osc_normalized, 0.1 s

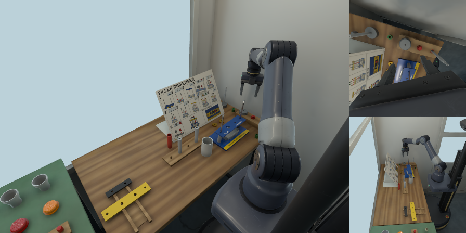R 432 -441 186, -4 5 -100, -85 -53 1, 69. Base. Camera -45 483 778, 62 -49 -62, -64 -77 -3

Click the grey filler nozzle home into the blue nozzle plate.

[0.020, -0.021, -0.135, -0.020, -0.020, 0.060, -0.26, 0.000, 0.000, 0.000]
